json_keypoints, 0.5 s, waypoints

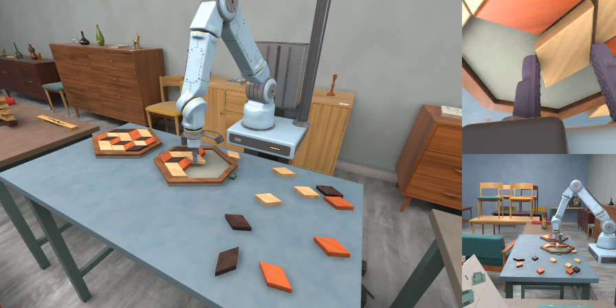R 469 -81 50, 0 0 -100, -87 -50 0, 41. Base. Camera 1046 361 469, -78 -40 -49, -47 88 2
{"arm": {"points": [468.8, -80.8, 170.0, 495.6, -65.8, 50.0, 442.5, -96.5, 50.0]}, "base": [0.0, 0.0, 0.000]}

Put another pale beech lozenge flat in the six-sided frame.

{"arm": {"points": [468.6, -87.4, 161.1, 502.1, -68.7, 41.1, 435.8, -107.0, 41.1]}}
